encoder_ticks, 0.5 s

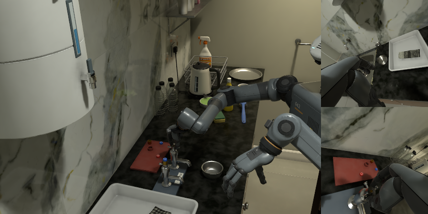R joints 58 49 -56 97 44 -116 124, 617 -253 1003, 0 0 -100, 22 -98 0, 9, tips 17 29 123, 25 65 124, 6 45 63, -14 43 57. L joints 32 75 1 126 72 -97 43, 523 307 1208, 0 0 -100, -100 0 0, 96, tips 17 13 122, 29 -106 123, 6 -107 125, -18 -107 121. Torso joints 684. Base. Camera 889 1053 1895, -14 -88 -46, -98 19 -5
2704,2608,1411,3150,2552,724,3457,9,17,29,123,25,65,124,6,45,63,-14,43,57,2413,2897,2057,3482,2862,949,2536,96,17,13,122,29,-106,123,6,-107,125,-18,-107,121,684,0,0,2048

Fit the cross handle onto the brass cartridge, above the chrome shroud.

2819,2621,1285,3097,2718,724,3636,0,19,38,120,24,55,122,6,45,64,-13,43,57,2413,2897,2057,3482,2863,948,2536,96,17,13,122,29,-106,123,6,-107,125,-18,-107,121,684,0,0,2048
